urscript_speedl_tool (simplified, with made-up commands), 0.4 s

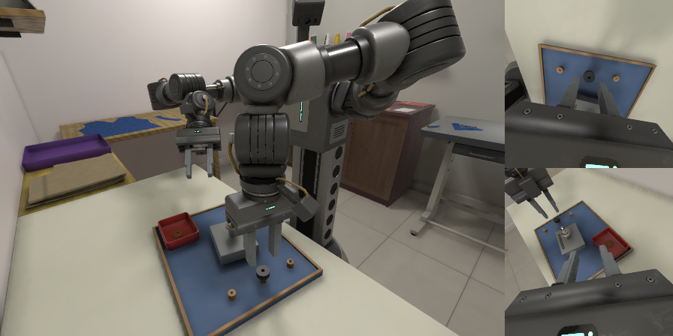R -137 253 528, 9 60 -79, -99 0 -11, 40. L 10 312 318, -1 100 -3, -88 -2 -47, 35. Camera 388, -1 42 91, 100 3 0

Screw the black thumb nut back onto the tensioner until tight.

right: speedl(in_tool([0.000, 0.000, 0.000, 0.00, 0.00, 0.00]), a=5)
right: rq_move(163)
left: speedl(in_tool([0.004, 0.000, 0.035, 0.04, -0.02, -0.05]), a=5)
left: rq_move(174)
